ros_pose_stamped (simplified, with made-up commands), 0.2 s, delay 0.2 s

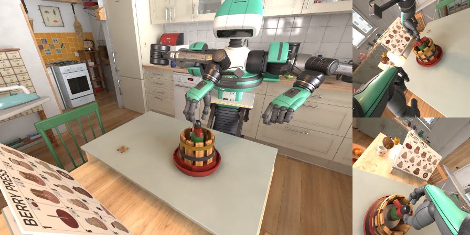R 508 -37 312, 0 0 -100, 82 -57 0, 34, tips 15 23 125, 24 71 125, 6 71 125, -10 41 66, -22 39 59. L 427 223 299, 0 0 -100, -71 70 0, 31, tips 16 -16 107, 16 -79 108, 6 -44 74, -10 -40 66, -22 -39 60. Base. Camera 1035 132 595, -80 -39 -45, -43 90 -3
right_pose: {position: {x: 0.5076, y: -0.0369, z: 0.3116}, orientation: {x: 0.886, y: 0.464, z: -0.001, w: 0.001}}
right_gripper: {position: 0.0336}
right_thumb: {thumb_x: 0.0149, thumb_y: 0.0225, thumb_z: 0.1248}
right_index: {index_x: 0.0237, index_y: 0.0710, index_z: 0.1254}
right_middle: {middle_x: 0.0061, middle_y: 0.0713, middle_z: 0.1252}
right_ring: {ring_x: -0.0097, ring_y: 0.0407, ring_z: 0.0659}
right_little: {little_x: -0.0215, little_y: 0.0393, little_z: 0.0594}
left_pose: {position: {x: 0.4267, y: 0.2225, z: 0.2990}, orientation: {x: -0.385, y: 0.923, z: 0.000, w: 0.000}}
left_gripper: {position: 0.0306}
left_thumb: {thumb_x: 0.0160, thumb_y: -0.0156, thumb_z: 0.1070}
left_index: {index_x: 0.0160, index_y: -0.0787, index_z: 0.1075}
left_middle: {middle_x: 0.0063, middle_y: -0.0437, middle_z: 0.0739}
left_ring: {ring_x: -0.0101, ring_y: -0.0400, ring_z: 0.0660}
left_little: {little_x: -0.0216, little_y: -0.0392, little_z: 0.0595}
base: {forward: 0.0000, left: 0.0000, turn_left: 0.000}

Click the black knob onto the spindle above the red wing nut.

right_pose: {position: {x: 0.5071, y: -0.0368, z: 0.2966}, orientation: {x: 0.886, y: 0.464, z: -0.001, w: 0.001}}
right_gripper: {position: 0.0337}
right_thumb: {thumb_x: 0.0149, thumb_y: 0.0227, thumb_z: 0.1248}
right_index: {index_x: 0.0233, index_y: 0.0711, index_z: 0.1248}
right_middle: {middle_x: 0.0061, middle_y: 0.0715, middle_z: 0.1259}
right_ring: {ring_x: -0.0098, ring_y: 0.0408, ring_z: 0.0652}
right_little: {little_x: -0.0215, little_y: 0.0387, little_z: 0.0590}
left_pose: {position: {x: 0.4268, y: 0.2223, z: 0.2987}, orientation: {x: -0.385, y: 0.923, z: 0.000, w: 0.000}}
left_gripper: {position: 0.0309}
left_thumb: {thumb_x: 0.0159, thumb_y: -0.0152, thumb_z: 0.1073}
left_index: {index_x: 0.0157, index_y: -0.0788, index_z: 0.1073}
left_middle: {middle_x: 0.0063, middle_y: -0.0437, middle_z: 0.0733}
left_ring: {ring_x: -0.0101, ring_y: -0.0399, ring_z: 0.0659}
left_little: {little_x: -0.0211, little_y: -0.0391, little_z: 0.0595}
